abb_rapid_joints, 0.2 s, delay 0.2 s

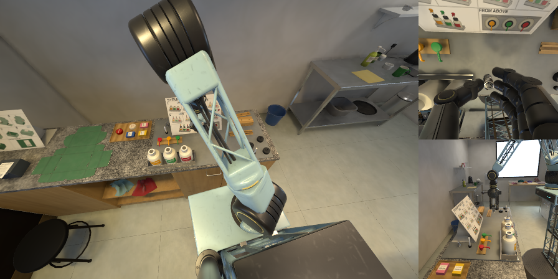R joints -38 35 -34 119 28 36 83, 614 83 203, -1 -5 -100, -15 -99 5, 19, tips 0 -21 175, 30 16 177, 0 21 178, -30 16 177. Torso joints 659. Base. Camera 10 185 940, 56 -15 -81, -26 -97 0
MoveAbsJ [-37.7,34.7,-34.4,118.6,28.5,35.8,83.2], vmax, fine, tool0;
g_MoveTo 18.6;
Set_thumb [0.0,-20.7,175.1];
Set_index [30.3,16.3,177.3];
Set_middle [0.0,21.1,178.4];
Set_ring [-30.3,15.9,177.1];
Set_torso [659.2];
Set_base [0.0,0.0,0.0];

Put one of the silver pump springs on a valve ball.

MoveAbsJ [-49.6,32.2,-38.1,118.2,27.3,40.4,98.5], vmax, fine, tool0;
g_MoveTo 3.6;
Set_thumb [0.0,-18.1,174.3];
Set_index [30.3,17.1,177.1];
Set_middle [0.0,16.7,177.2];
Set_ring [-30.3,15.6,177.0];
Set_base [0.1,0.0,0.0];
